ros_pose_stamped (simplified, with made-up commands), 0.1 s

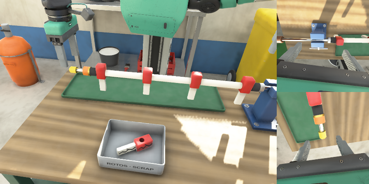R 591 -164 176, 1 0 -100, 99 16 1, 70. L 507 474 264, 0 0 -100, 0 -100 0, 110. Camera 1035 193 454, -76 -21 -62, -29 96 3
right_pose: {position: {x: 0.5914, y: -0.1638, z: 0.1762}, orientation: {x: 0.646, y: 0.763, z: 0.004, w: 0.002}}
right_gripper: {position: 0.0697}
left_pose: {position: {x: 0.5068, y: 0.4736, z: 0.2638}, orientation: {x: 1.000, y: 0.000, z: -0.001, w: 0.001}}
left_gripper: {position: 0.1100}

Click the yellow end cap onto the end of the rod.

right_pose: {position: {x: 0.5923, y: -0.1700, z: 0.2158}, orientation: {x: 0.646, y: 0.763, z: 0.004, w: 0.001}}
left_pose: {position: {x: 0.5069, y: 0.4737, z: 0.2637}, orientation: {x: 1.000, y: 0.001, z: -0.001, w: 0.000}}
